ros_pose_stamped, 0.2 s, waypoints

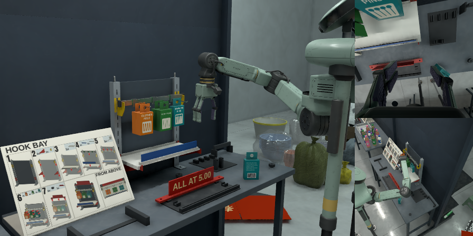R 670 134 280, 3 1 -100, -16 -99 -1, 78. Base. Camera -335 1268 575, 71 -68 -19, -69 -72 0
pose: {position: {x: 0.6701, y: 0.1339, z: 0.2805}, orientation: {x: -0.997, y: 0.081, z: -0.014, w: 0.005}}
gripper: {position: 0.0781}
base: {forward: 0.0000, left: 0.0000, turn_left: 0.000}

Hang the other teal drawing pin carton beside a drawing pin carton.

pose: {position: {x: 0.6402, y: 0.1008, z: 0.2535}, orientation: {x: -0.988, y: 0.155, z: -0.002, w: 0.005}}
base: {forward: -0.0001, left: 0.0003, turn_left: 0.000}
